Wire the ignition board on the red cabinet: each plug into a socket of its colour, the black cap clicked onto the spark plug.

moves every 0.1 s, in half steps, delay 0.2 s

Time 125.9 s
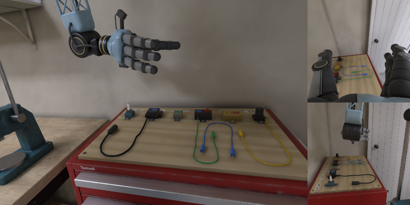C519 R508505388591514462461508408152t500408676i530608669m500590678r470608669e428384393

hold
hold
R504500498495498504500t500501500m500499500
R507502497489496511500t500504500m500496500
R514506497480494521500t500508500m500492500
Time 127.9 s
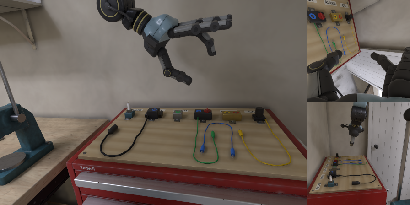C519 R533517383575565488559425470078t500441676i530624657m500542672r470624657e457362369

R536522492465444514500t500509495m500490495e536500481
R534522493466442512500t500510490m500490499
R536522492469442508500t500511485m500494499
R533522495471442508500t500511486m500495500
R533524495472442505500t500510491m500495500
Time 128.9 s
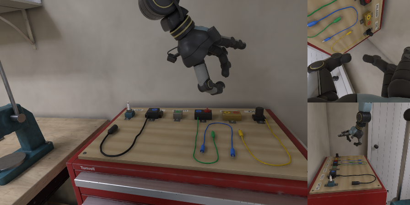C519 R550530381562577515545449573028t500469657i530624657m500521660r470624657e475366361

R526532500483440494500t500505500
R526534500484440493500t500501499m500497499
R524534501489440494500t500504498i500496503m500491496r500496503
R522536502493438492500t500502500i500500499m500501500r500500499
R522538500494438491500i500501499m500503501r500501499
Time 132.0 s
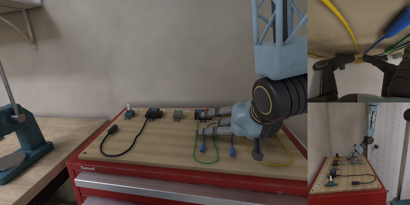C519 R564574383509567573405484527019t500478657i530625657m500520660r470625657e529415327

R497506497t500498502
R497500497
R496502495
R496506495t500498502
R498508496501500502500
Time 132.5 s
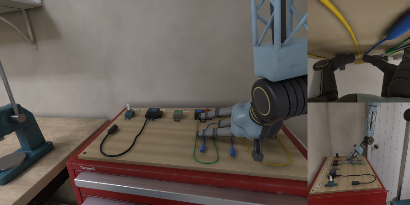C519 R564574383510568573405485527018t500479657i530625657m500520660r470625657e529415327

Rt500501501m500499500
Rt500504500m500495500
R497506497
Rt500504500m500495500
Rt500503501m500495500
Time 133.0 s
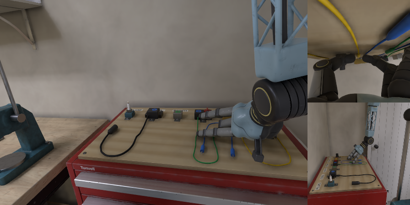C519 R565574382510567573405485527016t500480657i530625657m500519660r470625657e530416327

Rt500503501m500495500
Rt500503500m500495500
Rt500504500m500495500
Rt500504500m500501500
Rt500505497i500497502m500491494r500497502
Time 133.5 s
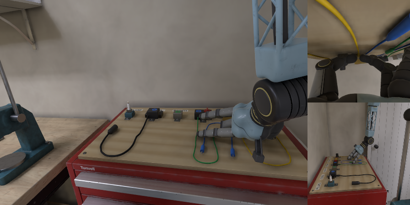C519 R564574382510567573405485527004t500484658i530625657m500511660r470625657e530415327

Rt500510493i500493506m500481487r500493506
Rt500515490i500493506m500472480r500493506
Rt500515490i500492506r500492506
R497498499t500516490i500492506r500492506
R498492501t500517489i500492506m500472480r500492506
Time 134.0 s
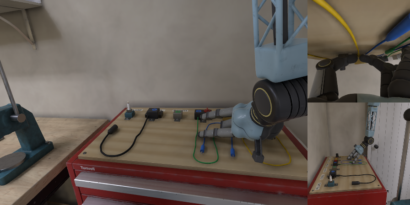C519 R564574382510567573405485527003t500485657i530619661m500511660r470619661e530416327

R500484500i500492505r500492505
R500480500i500492505m500472480r500492505
R500476500t500515491i500492505m500476484r500492505
R498476501t500511493i500492505m500480488r500492505e496476491
R498484501t500509495i500492505m500485491r500491504e499486492
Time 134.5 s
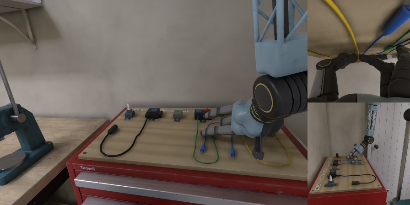C519 R564571382509567573405484527003t500485658i530609669m500511661r470607670e529413327

Ri500491504r500494503
R500498500r500496502
Ri500495502r500496501
R500496500501502502500
R500480504497512510500
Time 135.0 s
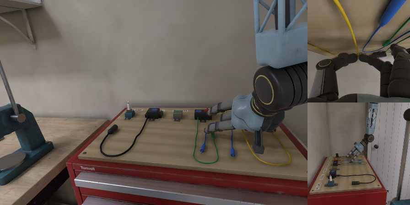C519 R564568382509567573405484527003t500485658i530596675m500511661r470597676e528410325

R500462511493524520500
R499444520489540531500m500484490r500502500
R501436523487554538500t500511493m500481488
R501444523491562542500t500513492m500479486
R501458523497568545500t500515491m500476484e478448489
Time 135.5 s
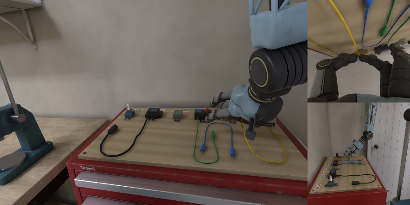C519 R564561384512572569414473544003t500485658i530594676m500511661r470594676e525401327

R502468521500570543500t500516489m500474481e485462484
R503472523501570540500t500518488m500472479e488470487
R499476524505570539500
R499478524506572536500
R500484522510572535500
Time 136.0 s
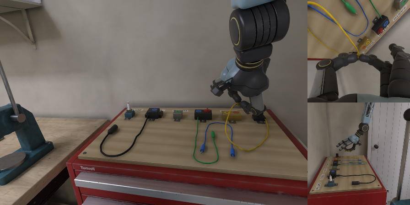C519 R565550390521580556471451582003t500485658i530594676m500511661r470595676e518387325

R501486523512572534500
R501490523515574531500
R501494523517574530500
R499498524518572527500
R503498523521572526500
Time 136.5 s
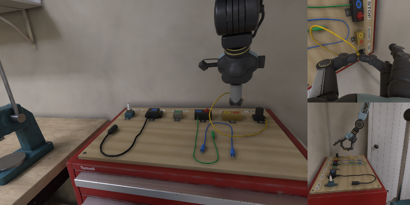C519 R566546396529583547543445571003t500485659i530594676m500511661r470595676e514383329

R502498525525574524500
R501498523526574522500
R500500526529572518500
R499502524533572517500
R501504523536570515500
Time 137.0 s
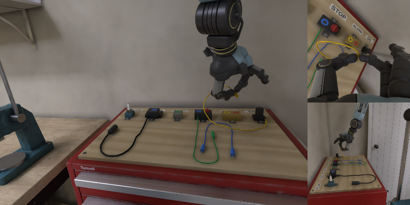C519 R566545402539582542587452512003t500485659i530594676m500511661r470595676e509383339

R502504525538570515500
R501512530542568513500
R500520532543566511500
R502528532542562509500
R502530532540556508500
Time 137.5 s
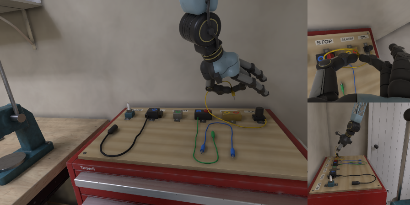C519 R567546409553575539578474443003t500485659i530594676m500511661r470595676e510388343

R502524525532542504500
R500516517522528502500
R501508508513514499500
hold
Rt500516490i500499501m500475483r500498501
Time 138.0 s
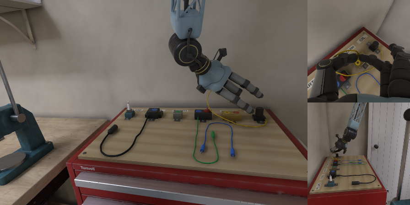C519 R568553416566567534543504410003t500485659i530594676m500511661r470595676e517403344

Rt500512492i500495502m500480487r500495502
Rt500509495i500496502m500484491r500496501
Ri500499500r500499500
Ri500502499r500502499
hold
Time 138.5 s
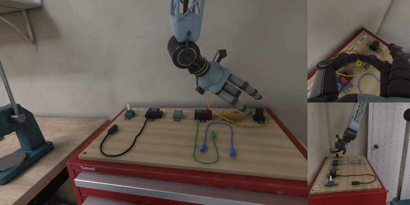C519 R568553417567566535543504410003t500485659i530591678m500511661r470591678e517403344

R497500499
R491508493499500503500
R485516489495500504500
R485520489493500503500
R487522495494500502500t500510494i500502499r500502499
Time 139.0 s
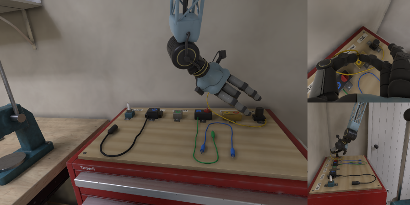C519 R566555415566568534543504410003t500484659i530593677m500510662r470593677e517403344

R493522499497500503500
R499520498
R502516499
R499514498
R497514499
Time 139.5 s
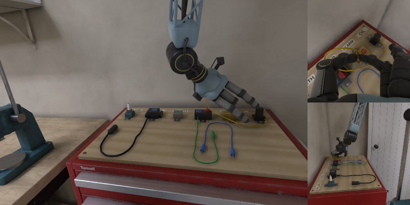C519 R565560414564570532543502410003t500484659i530594676m500510662r470594676e517406346

R499512498
R500508500
Rt500512493m500482488
Rt500513492m500479486
Rt500515491m500477484
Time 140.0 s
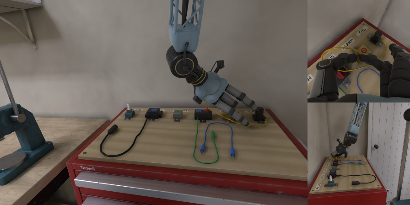C519 R565562414564570532543502410003t500484659i530594676m500510662r470594676e518408347

Rt500519488m500471479
Rt500522485m500467474
R500506500m500467473
R500510500
R500512500
R500510500
R500512500
hold
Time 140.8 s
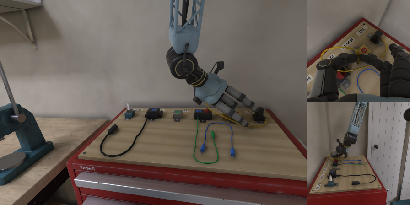C519 R565563414564569532543502410003t500485659i530594676m500511662r470594676e518409347

hold
hold
R500512500
R500516500
R499518498
R500518500
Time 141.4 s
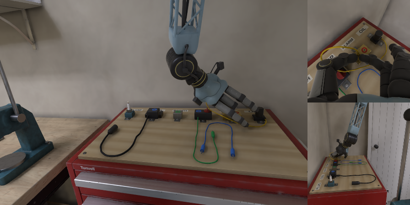C519 R565564414565569532543502410003t500485659i530594676m500511662r470594676e518410347

R500512500
R498510501
hold
R499510498
hold
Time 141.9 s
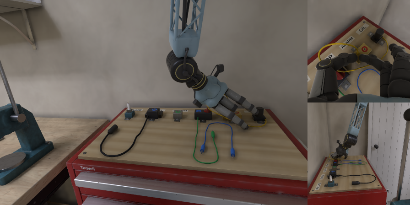C519 R565566414565569532543502410002t500484660i530594676m500510661r470594676e519412347

hold
R500508500t500512492m500482489
R500504500t500500499m500499500
R500502500t500499500m500500501
R500500500499500498500t500499500m500501500
R503496503501500493500t500498500m500501499
R508494503504500488500m500502499
R510494504505500485500t500495500i500502499m500505500r500502499
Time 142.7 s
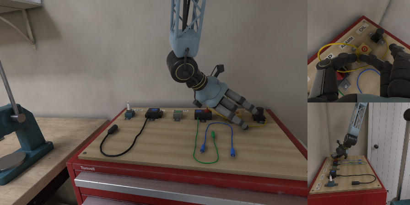C519 R565566414565569532543501410004t500484659i530594676m500510661r470594676e518412348

R511494506505500485500t500494499i500515492m500510500r500515492
R506498504504500490500i500520489r500517491
R501500502t500498499i500520488m500504499r500516490
Rt500501499i500516489r500515490
Rt500505499i500512491m500497499r500515489
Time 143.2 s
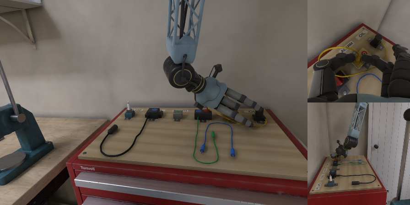C519 R567565416572561534543500410019t500478659i530610668m500520661r470608669e519416349

Rt500507500m500495500
Rt500505500m500495500
Rt500504500m500495500r500501499
Rt500498500m500495500
Rt500501498m500495497
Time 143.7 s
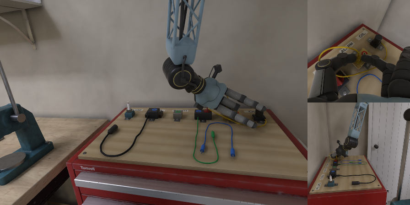C519 R567564416572560535543500410010t500483658i530623658m500516660r470624658e519416349

Rt500509494i500498502m500484490r500498502
Rt500517489i500494505m500475482r500494505
R500500500t500519488i500491507m500473480r500491507
R500504500t500519489i500491507m500472481r500491507
R500510500i500494505r500492506
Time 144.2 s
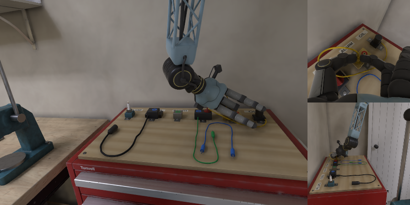C519 R567565416572560534543500410004t500484656i530621661m500512658r470621660e519416349

R497516499i500497502m500471480r500492505
R497522499r500492505
R497526499i500498501r500493504
R499524498i500497502r500493504
hold
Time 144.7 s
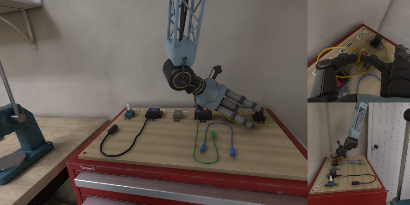C519 R567566416572560535543500410004t500485656i530609670m500512658r470607670e519417350

Ri500496502r500495503
Ri500499501r500496502
Ri500499500
Ri500499501
Ri500501499r500498501
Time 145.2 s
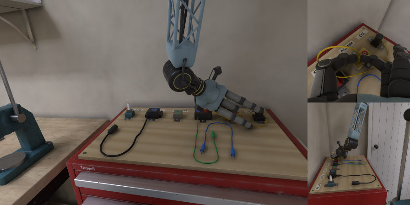C519 R567566416572560535543500410004t500485656i530605672m500512658r470600675e519418350

hold
R497516497
R497508497
R499502498
R499496498
R499496498
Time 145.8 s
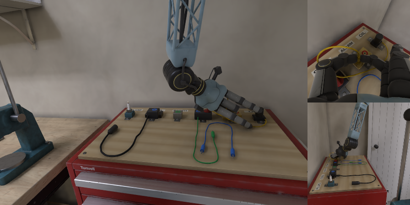C519 R567566416572560534543500410004t500485656i530603674m500512658r470597676e519417350

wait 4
R499496498
hold
hold
Rt500510495i500503498m500484491
Rt500500499i500501500m500499500
Rt500499500m500500501
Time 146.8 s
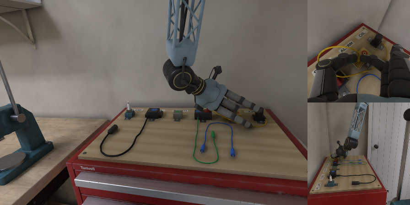C519 R567566416572560534543500410004t500485657i530602674m500512659r470597676e519417349

Rm500500499
R500498500t500500499m500500499
Rt500499499m500501499r500502499
Rt500498499i500501500m500503499r500504498
hold
R492492497t500497500i500502499m500503500r500502499
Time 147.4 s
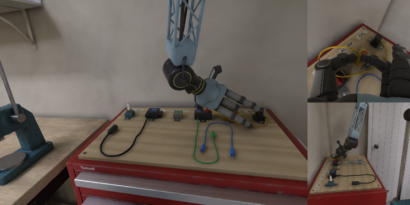C519 R567565416572560534543500410009t500482657i530603673m500514660r470597676e519416349

R481478490t500496501i500508494m500504501r500512492e499480492
R474462483t500497501i500516489r500516490e497462486
R472448475i500512491r500516489e491448484
R474440467489490500500i500510493r500514490e481426484
R473442461470474499500i500512490m500501500r500510492e466406490
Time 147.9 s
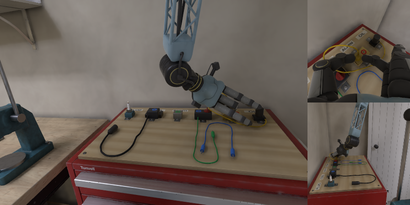C519 R563559413572560535543500410018t500478657i530610669m500519660r470612667e518409347

R476450462454456499500i500512490
R481466469444442501500i500509493r500502498
R483480474442434502500r500503497
R486486477444430501500i500503497r500504496
R486490477447426498500
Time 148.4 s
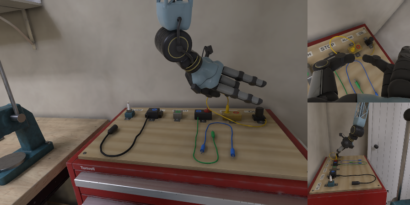C519 R557548405562570535567476430019t500477658i530622660m500520660r470622660e509390346

R487490479451424496500r500504496
R488494481455424495500
R489496483459422495500
R489496483463420494500
R491496482468420491500
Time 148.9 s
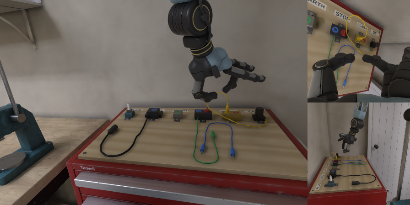C519 R553546399541585534590456504019t500477658i530625657m500520660r470622660e499378349

R488498481474418489500
R489500483481416484500
R489500483489416479500
R486502482494416474500
R486504482497418471500
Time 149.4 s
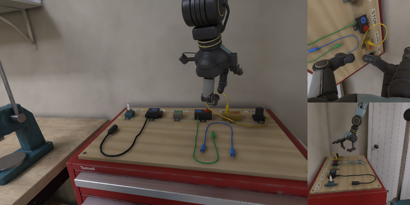C519 R549545394525591534546458578019t500477658i530625657m500520660r470622660e504375338

R487506484499418470500
R486512482500418468500
R490520480504420466500
R487530484505420465500e522536506
R489538483506422463500e526546511
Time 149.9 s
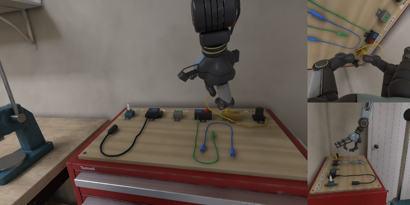C519 R546546390519587546474459587019t500477658i530625657m500520660r470622660e508377334

R491540482508426462500e526554515
R491538484510432461500r500505496e526554515
R493532488511444468500e522550512
R494524491509460475500r500503497e516538508
R496514495505476485500
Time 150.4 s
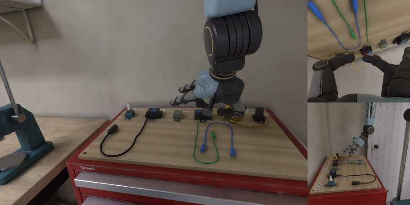C519 R543556386509578562413476543019t500477658i530625657m500520660r470622659e514388337

R499504498501490493500r500499500
R500500500
hold
Rr500501500
Rr500500501
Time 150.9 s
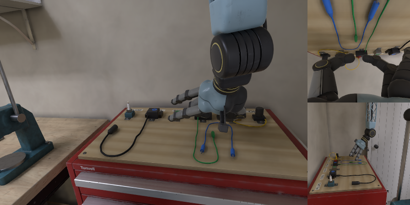C519 R542559385505575566404486523019t500477658i530625657m500520660r470624657e516394338

Rr500500501
hold
hold
Rr500501499
R498500501
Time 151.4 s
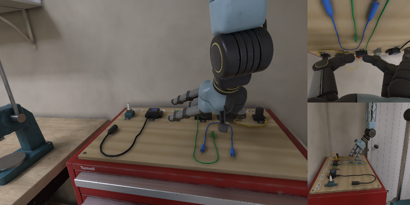C519 R542559385505575566404486524019t500477658i530625657m500520660r470624658e516394338

R498502501
hold
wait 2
R499520498506500500500t500501500m500499500r500501499
R500542496513502499500t500504498i500496503m500493497r500499501
R501552493514502498500t500501500i500500501m500498500r500501499
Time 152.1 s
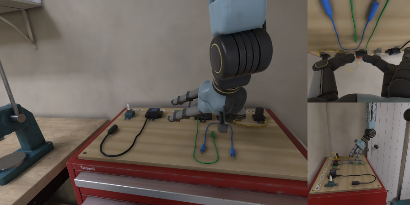C519 R542559385505575566404486524019t500477658i530625657m500520660r470623658e516394338

R501550493513502499500t500505498i500497503m500493497r500499501
R498542494509502501500t500500501i500503498m500502502r500502498
R498532496
R499524498m500504502
R500518500r500503497
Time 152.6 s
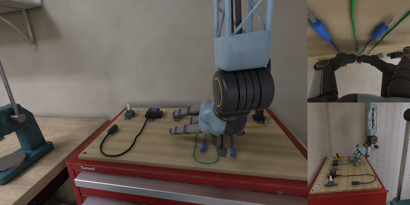C519 R542571384506568573404484523011t500481657i530623659m500515658r470622659e524409336

hold
R497506499500500500500t500501501m500498500r500503497
Rt500505501m500495500
R497506499m500495500
Rm500495500r500503497
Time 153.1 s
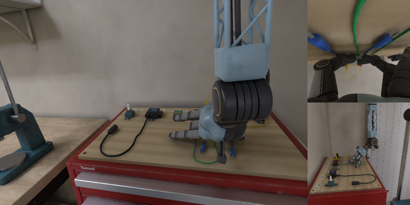C519 R542574384507567574404485524014t500481657i530625657m500518660r470622659e525413337

Rt500503501m500495500
Rt500503501m500495500
Rt500503501m500499500
R496506502t500504497i500498502m500490494r500502498
Rt500510493i500494505m500480487r500499501
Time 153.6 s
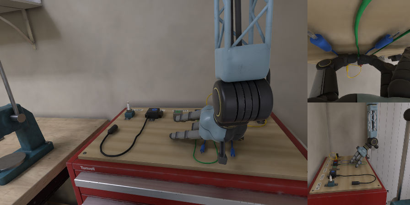C519 R543574384507567574404485524004t500485658i530625657m500512661r470621660e525413337

Rt500515489i500491508m500473479r500495504
R496504502i500492507m500473480r500493506
R496498502t500517490i500492506m500472480r500492506
R496492502i500491506r500493505
R498484501i500492506r500495503e501488491
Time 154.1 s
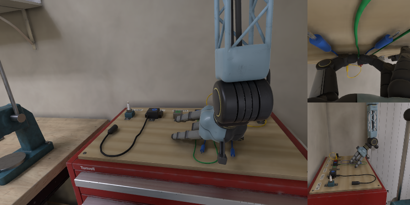C519 R543574384507567574404484524003t500485657i530618663m500512661r470615665e525413337

R500482500
R502478499
R500476500t500514491i500499500m500476484r500503498
R498482501t500510493i500497502m500481488r500502499
Rt500508495i500498501m500486491
